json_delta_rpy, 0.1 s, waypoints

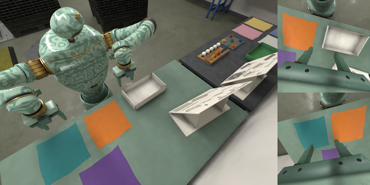R 473 -265 261, -1 0 -100, 0 100 0, 70. L 466 130 262, 0 0 -100, -1 100 0, 70. Base. Camera 875 -92 818, -45 35 -82, 60 80 0

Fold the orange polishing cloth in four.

{"right": {"position": {"x": 0.1, "y": 0.8, "z": -0.5}, "rotation": {"roll": 0.2, "pitch": -0.2, "yaw": 0.7}}, "left": {"position": {"x": -0.5, "y": 0.8, "z": -0.6}, "rotation": {"roll": -0.1, "pitch": 0.0, "yaw": 0.0}}, "base": {"forward": 1.1, "left": -12.3, "turn_left": 0.2}}
